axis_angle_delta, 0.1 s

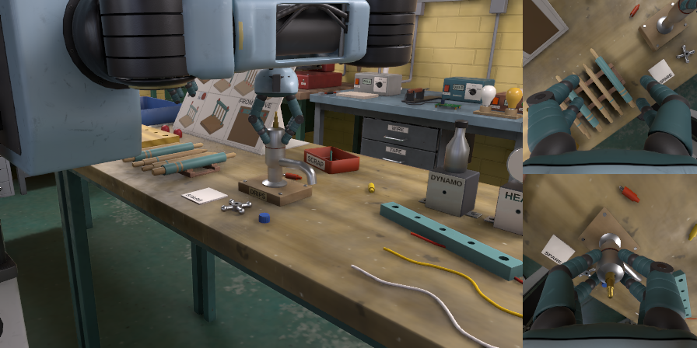R 445 -40 983, 0 0 -100, 71 -70 0, 20, tips 19 -18 130, 19 19 130, -19 19 130, -19 -18 130. L 403 210 1049, 32 -25 -91, -62 -79 0, 81, tips 18 48 131, 19 -48 131, -19 -48 131, -19 48 131. Base. Camera -170 -652 1174, 65 69 -30, 73 -68 1

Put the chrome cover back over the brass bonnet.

right position: 0.0 0.0 -0.1; gripper: 3.4; thumb: 0.0 -0.9 0.0; index: 0.0 0.8 0.0; middle: 0.0 0.8 0.0; ring: 0.0 -0.9 0.0
left position: 0.0 0.0 0.0; rotation: 0.99 0.10 0.02 0.1; gripper: 8.1; thumb: 0.0 0.0 0.0; index: 0.0 0.0 0.0; middle: 0.0 0.0 0.0; ring: 0.0 0.0 0.0
base: 0.0 0.0 0.0
